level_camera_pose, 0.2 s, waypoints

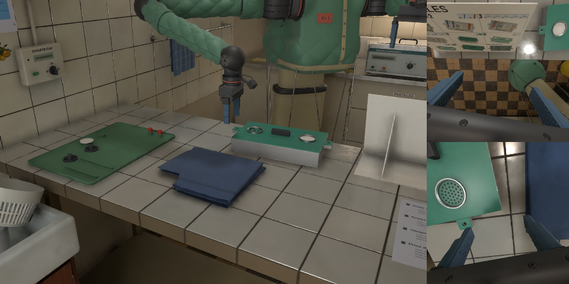R 65 452 1277, 0 100 0, -42 0 -91, 82. L 627 192 1200, 0 100 0, -74 0 67, 110. Base. Camera 589, 0 40 92, 100 0 0
R516613569500600500458500409082 L657548550500600500426500567110 B500500500

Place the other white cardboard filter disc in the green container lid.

R500613571500600500458500409082
